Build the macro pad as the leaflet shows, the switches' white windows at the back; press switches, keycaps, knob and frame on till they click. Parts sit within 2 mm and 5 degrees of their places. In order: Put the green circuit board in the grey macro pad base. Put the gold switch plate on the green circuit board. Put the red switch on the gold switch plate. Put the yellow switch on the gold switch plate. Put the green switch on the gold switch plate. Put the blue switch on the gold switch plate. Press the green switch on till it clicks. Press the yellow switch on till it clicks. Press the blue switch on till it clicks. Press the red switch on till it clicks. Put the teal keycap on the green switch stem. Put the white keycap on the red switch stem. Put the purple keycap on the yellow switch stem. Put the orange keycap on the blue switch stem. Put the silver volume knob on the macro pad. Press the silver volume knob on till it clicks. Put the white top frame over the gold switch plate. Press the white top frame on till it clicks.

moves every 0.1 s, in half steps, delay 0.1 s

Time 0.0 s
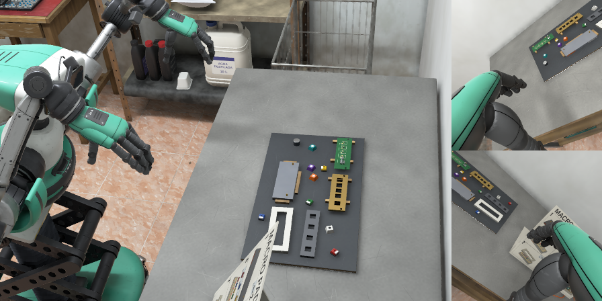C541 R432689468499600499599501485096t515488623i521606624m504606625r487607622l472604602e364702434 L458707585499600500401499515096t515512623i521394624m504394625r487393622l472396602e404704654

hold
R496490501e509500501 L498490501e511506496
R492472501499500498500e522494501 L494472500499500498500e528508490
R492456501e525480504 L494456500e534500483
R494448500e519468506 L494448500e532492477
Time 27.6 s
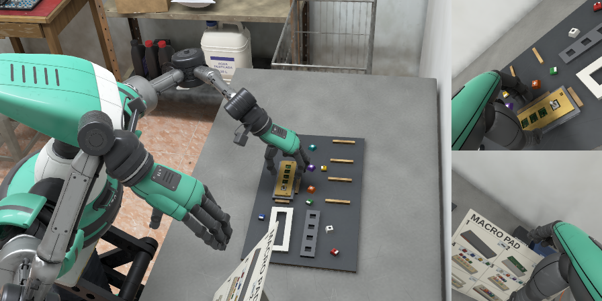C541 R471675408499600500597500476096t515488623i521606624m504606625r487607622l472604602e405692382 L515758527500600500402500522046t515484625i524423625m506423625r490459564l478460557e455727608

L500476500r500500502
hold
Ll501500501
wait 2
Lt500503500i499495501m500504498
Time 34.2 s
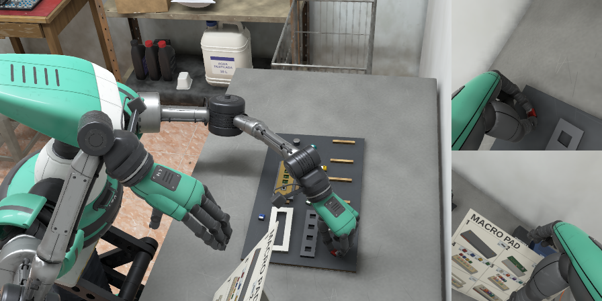C541 R471675408499600500597501476096t515488623i521606624m504606625r487607622l472604602e405692382 L538765466500600500430500572002t515465624i516441625m506456567r490459559l479460553e481732556

L492452521500494500500
L487464544500490500500e497482541
L480476569500484500500
L473488588499478502500
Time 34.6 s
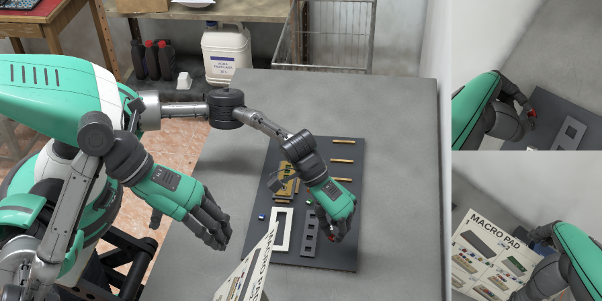C541 R471675408499600500597501476096t515488623i521606624m504606625r487607622l472604602e405692382 L537756471500600500427500569002t515465624i516441625m506456566r490459558l478459553e481729560

L468496597499476502500
L470500599502476501500
L467502601501476502500
L467500601501476502500e457494584
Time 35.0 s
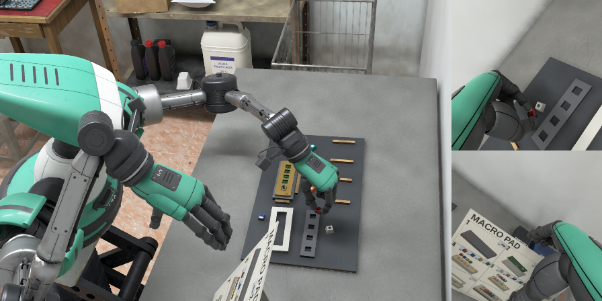C541 R471675408499600500597501476096t515488623i521606624m504606625r487607622l472604602e405692382 L530755494501600500416501554002t515465624i516441625m506456566r490459558l478459553e474730583

L469500601501474502500e452490582
L469500601499474502500
L467502601499476502500t502493499m500500499r499499499
L468500599502476501500
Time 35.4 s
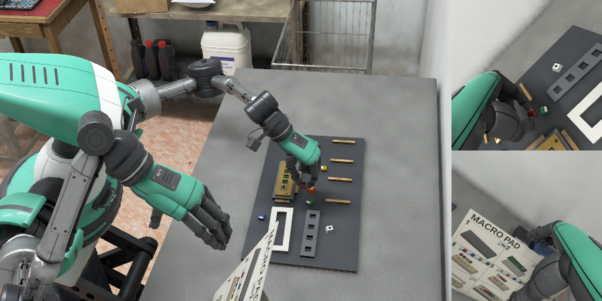C541 R471675408499600500597501476096t515488623i521606624m504606625r487607622l472604602e405692382 L524755516500600499407501537002t515465624i516441625m506456566r490459558l478459553e462728601

L471500596502476501500
L475506580501480502500
L482516557501486502500
L491522533499492502500
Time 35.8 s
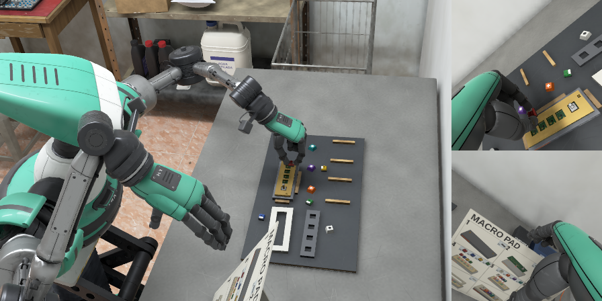C541 R471675408499600500597500476096t515488623i521606624m504606625r487607622l472604602e405692382 L519755533500600500403501523002t516465625i516440625m506456565r490458558l478459553e452726610

L496524513
L499516504
L500508500502500501500
hold
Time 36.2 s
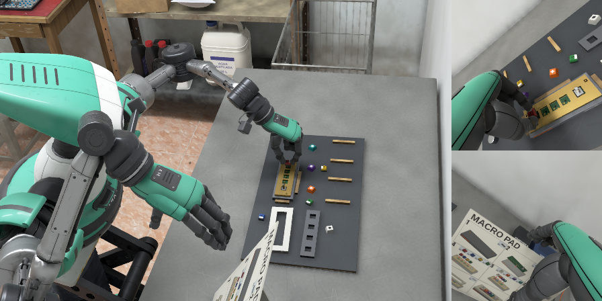C541 R471675408499600500597501476096t515488623i521606624m504606625r487607622l472604602e405692382 L517760537500600500402500519002t516465625i516440625m506456565r490458558l478459553e448726613

hold
hold
L499502502500504500500
L499506502501508498500
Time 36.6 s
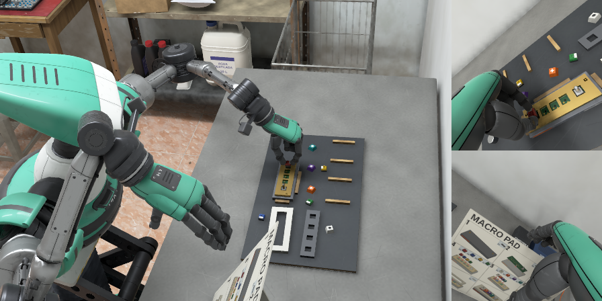C541 R471675408499600500597500476096t515488623i521606624m504606625r487607622l472604602e405692382 L517760537500600500402500519002t516465625i516440625m506456565r490458558l478459553e448726613

L498508501
L498506499498502499500t500495498i501505499
Lt500498500i500502500
Lt500501500i500499500
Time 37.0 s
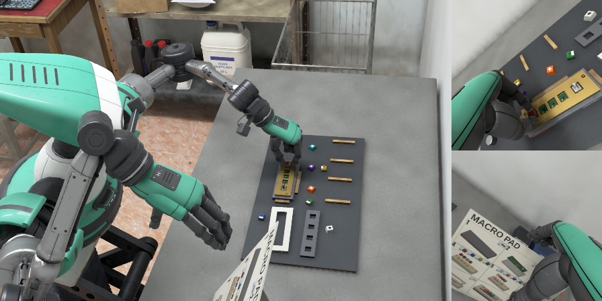C541 R471675408499600500597500476096t515488623i521606624m504606625r487607622l472604602e405692382 L517761537500600500403500523002t516465625i516440625m506456565r490458558l478459553e447726614

Lt500501500
Lt500502500i500498500
Lt500503500i499498500
Li499497500
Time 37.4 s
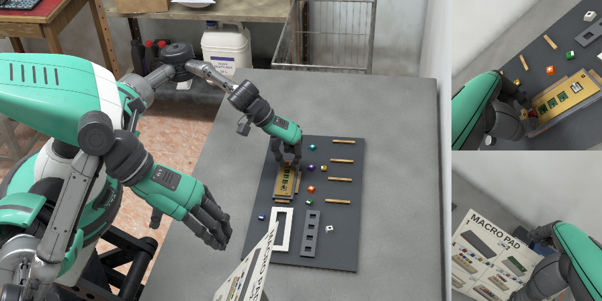C541 R471675408499600500597500476096t515488623i521606624m504606625r487607622l472604602e405692382 L517761537500600500403500523004t516467625i516438625m506456565r490458558l478459553e447726614

Li500499500
Li500501500
Lt500502500i500501500m500500502r500500502l500500502
Lm500502504r500502503l501502503
Li500499500m500503504r501503504l501502503
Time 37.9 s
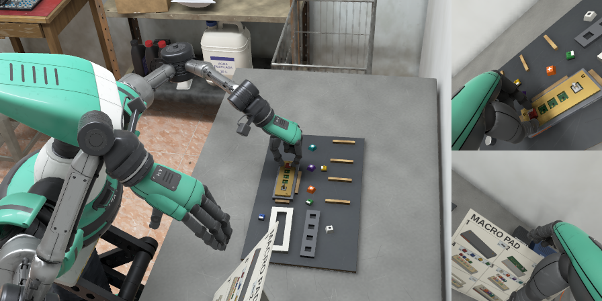C541 R471675408499600500597500476096t515488623i521606624m504606625r487607622l472604602e405692382 L517761537500600500403500523008t515470625i515437625m506456566r490458559l478459554e447726614

Lm500502504r500502504l500500502
Lm500500502r500501503l500500502
Lm500500502r500500502l500501502
L500496500i500499500m500499502r500500502l501501503
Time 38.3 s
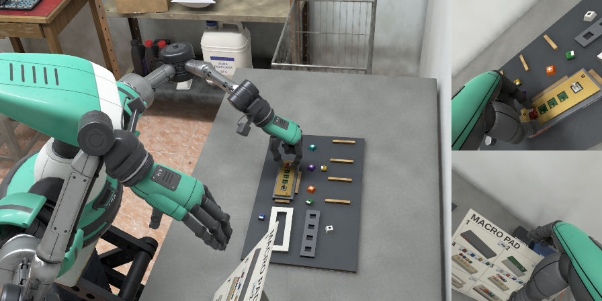C541 R471675408499600500597500476096t515488623i521606624m504606625r487607622l472604602e405692382 L517761537500600500403500523008t515471625i515436626m507459571r490461564l478461557e447726614

L500482500
L500466500r500499501
L504462501500490500500m500499502r500499501
L511470499500476500500
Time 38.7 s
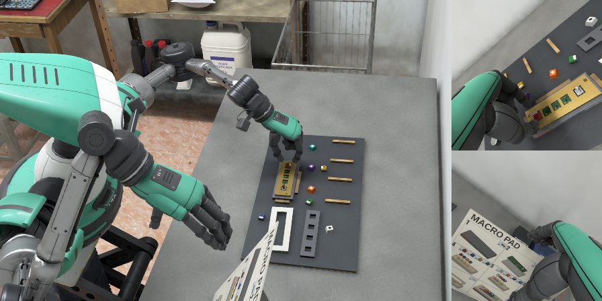C541 R471675408499600500597500476096t515488623i521606624m504606625r487607622l472604602e405692382 L518756537500600500402500520009t515471625i516435626m507458572r490460566l479461559e448725613

L523484498500452500500e544502469
L535492500500430500500
L542498497499414502500
L547500497501404502500
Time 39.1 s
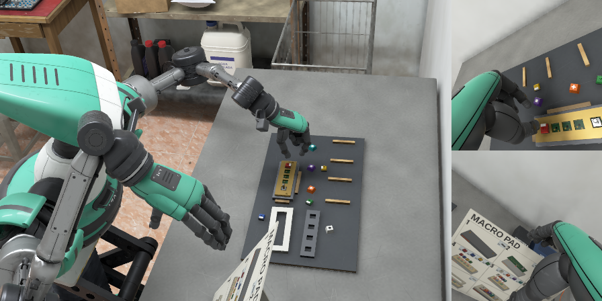C541 R471675408499600500597500476096t515488623i521606624m504606625r487607622l472604602e405692382 L523754537500600499402500481010t515471625i516435626m507457574r490460566l479461559e456726607

L549500497502402501500e576494409
L547500495502402501500e564456414
L545500496502406501500e551416417
L542500499502412499500e538406417
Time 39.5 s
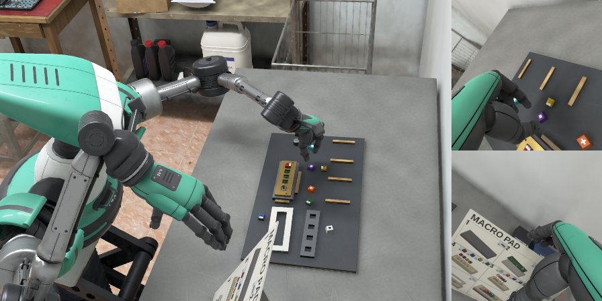C541 R471675408499600500597501476096t515488623i521606624m504606625r487607622l472604602e405692382 L535755536499600499446499416010t515471625i516435626m507457574r490460566l479461559e474718584

L535504502502426499500e525432426
L527518501501446498500e519470439
L516524501501470498500e513492462
L506522502500488500500e504496485
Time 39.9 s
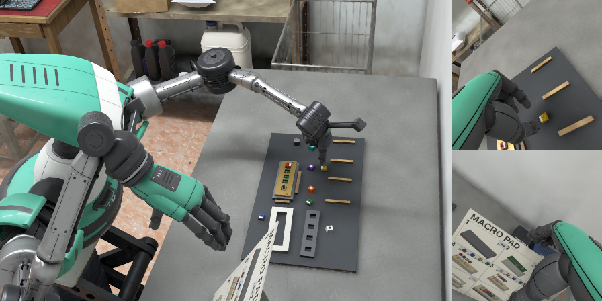C541 R471674408499600500597500476096t515488623i521606624m504606625r487607622l472604602e405692382 L541757536500600500483500401010t515471625i516435626m507457574r490460566l479461559e477710573

L499514502
L498502499
hold
hold
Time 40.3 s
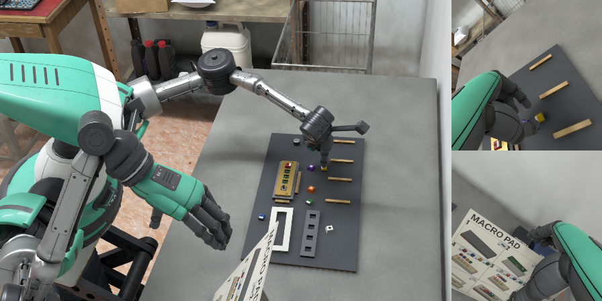C541 R471675408499600500597500476096t515488623i521606624m504606625r487607622l472604602e405692382 L541759536500600500486500401010t515471625i516435626m507457574r490460566l479461559e478709571

L500512500
L500524500500498500500e501502498
L500528500e501500498
L500524500e501498498
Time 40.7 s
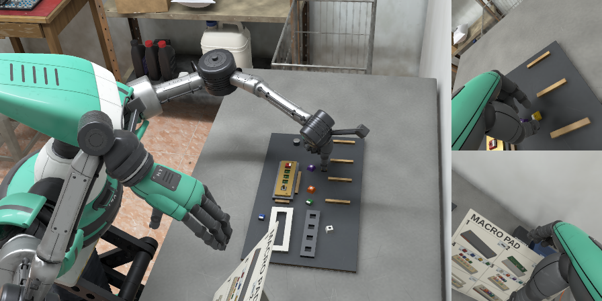C541 R471675408499600500597500476096t515488623i521606624m504606625r487607622l472604602e405692382 L541764536500600500487500401010t515471625i516435626m507457574r490460566l479461559e478710571

L501520498e501500496
L500510500e499492498
L498506499e498494499
Le500500500
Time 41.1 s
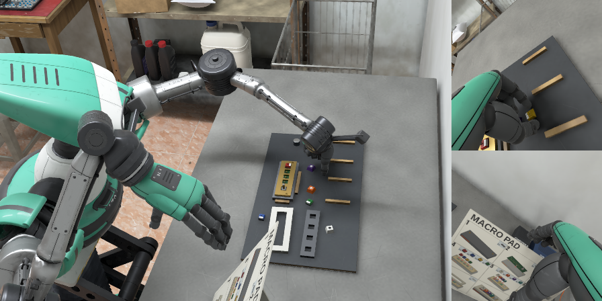C541 R471675408499600500597500476096t515488623i521606624m504606625r487607622l472604602e405692382 L541766536500600500487500401010t515471625i516435626m507457574r490460566l479461559e478709570

hold
Lt500496500i500503500
Lt499494500i500505500
Lt499493500i500506500
Lt499493500i500506500
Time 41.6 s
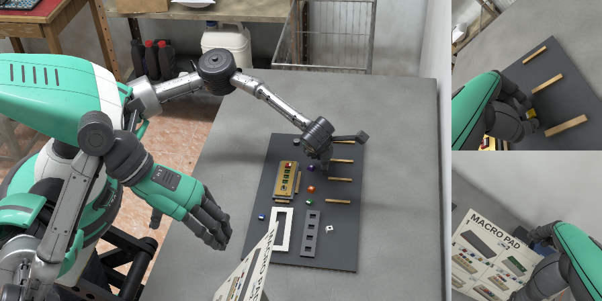C541 R471675408499600500597500476096t515488623i521606624m504606625r487607622l472604602e405692382 L541766536500600500487500401006t515468625i516437626m507457574r490460566l479461559e478709570

Lt500497499i500502499
L499502502t501494498i501506498m500499499r500500499l500500499
Lt501492497i501508497m500500497r500500497l500500497
hold
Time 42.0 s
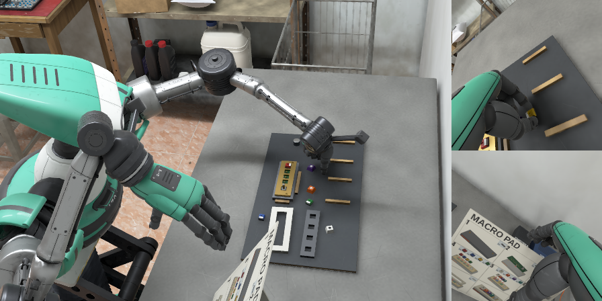C541 R471675408499600500597500476096t515488623i521606624m504606625r487607622l472604602e405692382 L541766536500600500487500401002t515465625i515440626m507456573r490460565l479461559e478709570

Lm500500497r500500497l501500497
Lm500500497r500500497
Lm500500497r500500497l501499498
L500498500
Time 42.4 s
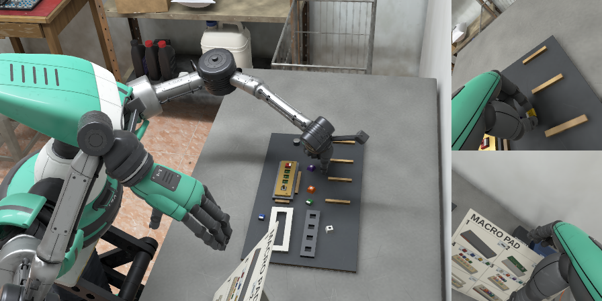C541 R471675408499600500597500476096t515488623i521606624m504606625r487607622l472604602e405692382 L541766536500600500487500401001t515465625i516440625m507456569r490460561l479461555e478709570

L500478500m500500497r500499498l500499499e496482499
L500456500500502500500
L496448499501512498500
L492456500501526498500m500499499r499499499l500499499
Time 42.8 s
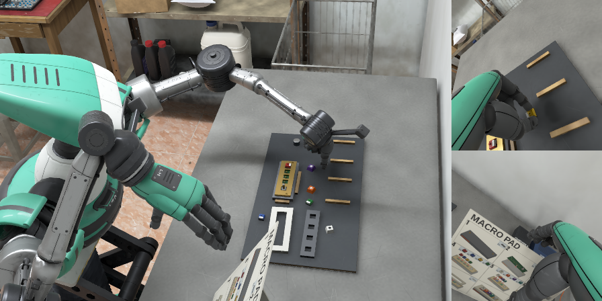C541 R471675408499600500597501476096t515488623i521606624m504606625r487607622l472604602e405692382 L541761536500600500485500401001t515465625i516440625m507456566r490459559l479460554e477706570

L486470498500548500500
L481482495500570500500
L477490493500584500500e464488575
L475496493500592500500e454496581
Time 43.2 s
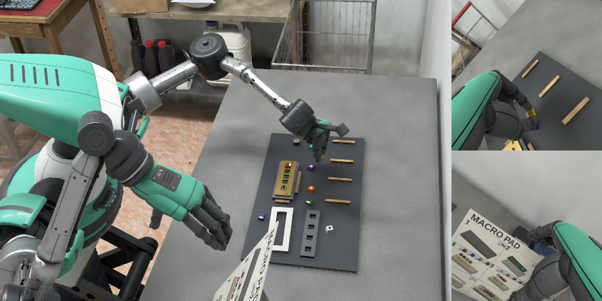C541 R471675408499600500597501476096t515488623i521606624m504606625r487607622l472604602e405692382 L537755535500600500439500421002t515465625i516440625m507455565r490459559l478459553e471702584

L476498491500596500500e453510578
L476500491500596500500e449520577
L475500493500594500500e446524572
L473500492500594500500e446528564
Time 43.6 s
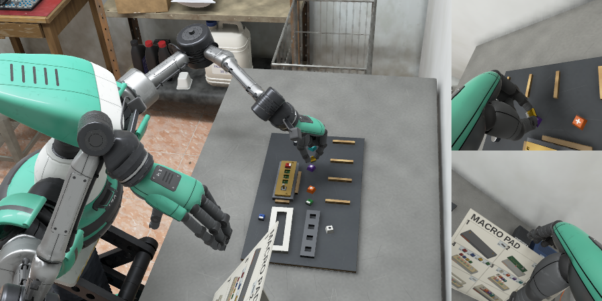C541 R471675408499600500597501476096t515488623i521606624m504606625r487607622l472604602e405692382 L531755533500600501402500480002t515465625i516440625m507455565r490459559l478459553e461705600

L473500492500596500500e451530555
L475500493499596502500e459528542
L475500493498596501500e468520531
L476502491498596501500e477514521
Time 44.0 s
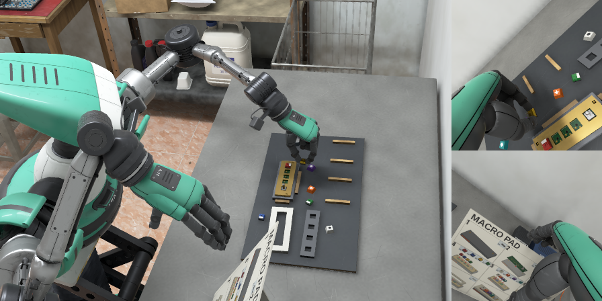C541 R471675408499600500597500476096t515488623i521606624m504606625r487607622l472604602e405692382 L526755531500600501409499541002t515465625i516440625m507455565r490459559l478459553e454710608

L476500491498596501500
L476500491499596502500
L476500491499596502500
L476500491498594501500
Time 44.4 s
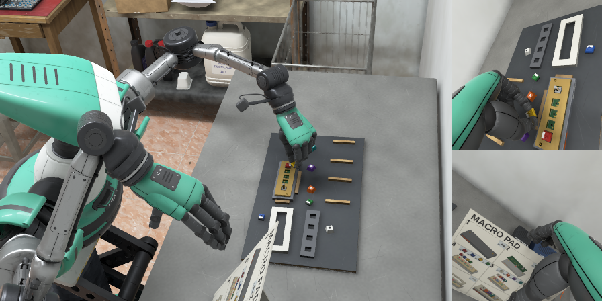C541 R471674408499600500597500476096t515488623i521606624m504606625r487607622l472604602e405692382 L520755529501600501467499594002t515465625i516440625m507455565r490459559l478459553e453712609

L479504492497584503500e535498471
L483508493499568504500
L489510495499544502500
L492512498499524502500
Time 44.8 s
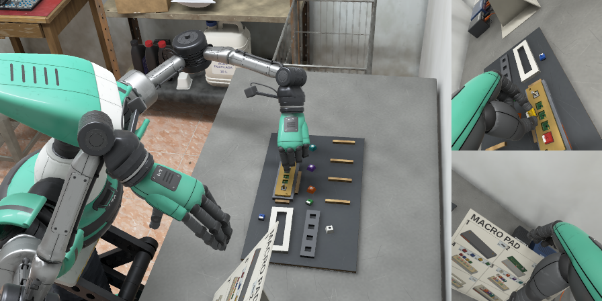C541 R471675408499600500597500476096t515488623i521606624m504606625r487607622l472604602e405692382 L517756528501600500514500599002t515465625i516440625m507455565r490459559l478459553e459712605

L496508499
hold
L500500500500500500500
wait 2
L498504501
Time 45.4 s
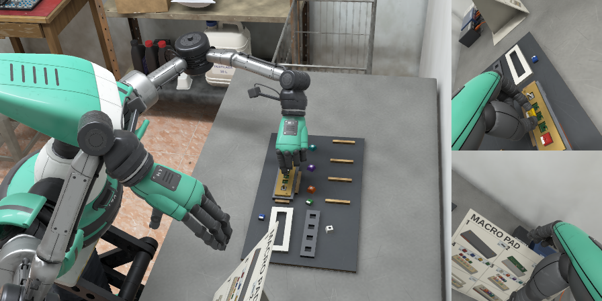C541 R471675408499600500597500476096t515488623i521606624m504606625r487607622l472604602e405692382 L516758528500600500521500598002t515465625i516440625m507455565r490459559l478459553e460713603

L498508501502498501500
L498510499
L500510500
L500510500
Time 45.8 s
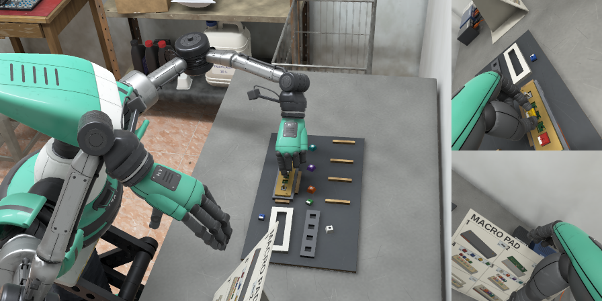C541 R471675408499600500597500476096t515488623i521606624m504606625r487607622l472604602e405692382 L516760528500600500520500598002t515465625i516440625m507455565r490459559l478459553e460714603

L500508500
L500506500
L499504502t501494498i501505499
Lt500498500i500502500
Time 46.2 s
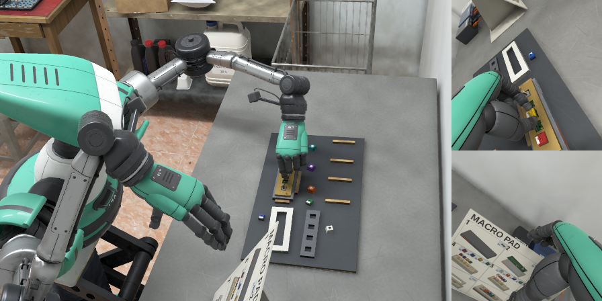C541 R471675408499600500597500476096t515488623i521606624m504606625r487607622l472604602e405692382 L516761528500600500520500598002t515464625i516440625m507455565r490459559l478459553e460714603

Lt500501500i500499500
L498500499t500502500
Lt500502500i500498500
L500500500t500502500i500498500
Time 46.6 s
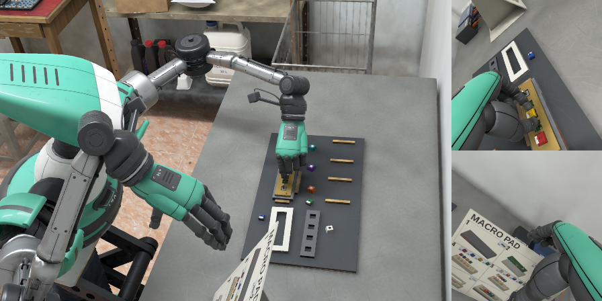C541 R471675408499600500597500476096t515488623i521606624m504606625r487607622l472604602e405692382 L516762528500600500520500598005t515467625i516439626m507455565r490459559l478459553e460714603

Lt500503500i499497500
Lt500503500i499499500m500500502r500501503l500502502
Lm499499504r500501505l500502503
Lm499501506l500501502
